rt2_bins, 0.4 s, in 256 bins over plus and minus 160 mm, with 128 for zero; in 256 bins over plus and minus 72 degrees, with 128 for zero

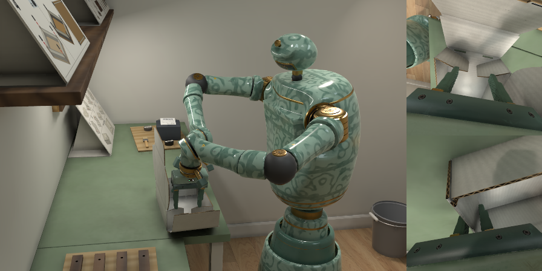R 541 -29 39, 48 6 -87, 1 100 8, 21. L 535 175 81, 2 -14 -99, 100 -1 2, 67. Base. Camera 819 1412 766, -24 -91 -33, -97 25 2

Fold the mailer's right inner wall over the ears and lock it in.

0 129 123 123 123 124 128 232 128 128 128 128 128 128 96 128 128 128
